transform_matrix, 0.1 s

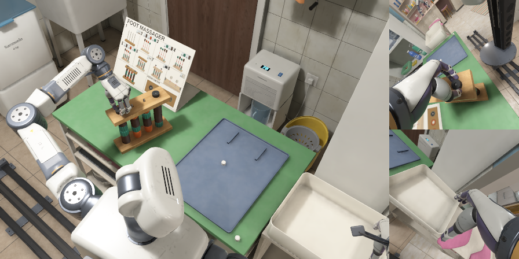R 355 -518 272, 0 0 -100, 100 0 0, 96, tips 15 -12 123, 21 106 124, 4 106 125, -13 107 122, -28 104 102. L 476 423 216, 0 0 -100, 16 99 0, 26, tips 17 -25 125, 24 -66 125, 6 -67 125, -10 -42 56, -22 -42 51. Base. Camera -203 -269 1186, 57 31 -76, 48 -88 0
right matrix: 0.000 1.000 0.000 0.355 1.000 0.000 0.000 -0.518 0.000 0.000 -1.000 0.272; gripper: 0.096; thumb: 0.015 -0.012 0.123; index: 0.021 0.106 0.124; middle: 0.004 0.106 0.125; ring: -0.013 0.107 0.122; little: -0.028 0.104 0.102
left matrix: -0.988 0.157 -0.003 0.476 0.157 0.988 0.001 0.423 0.003 0.000 -1.000 0.216; gripper: 0.026; thumb: 0.017 -0.025 0.125; index: 0.024 -0.066 0.125; middle: 0.006 -0.067 0.125; ring: -0.010 -0.042 0.056; little: -0.022 -0.042 0.051
base: 0.000 0.000 0.000

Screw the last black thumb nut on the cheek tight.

right matrix: -0.001 1.000 0.000 0.354 1.000 0.001 0.000 -0.518 0.000 0.000 -1.000 0.272
left matrix: -0.972 -0.233 -0.003 0.476 -0.233 0.972 0.000 0.423 0.003 0.000 -1.000 0.215; gripper: 0.034; thumb: 0.016 -0.022 0.125; index: 0.024 -0.071 0.125; middle: 0.006 -0.070 0.125; ring: -0.010 -0.039 0.059; little: -0.022 -0.040 0.055
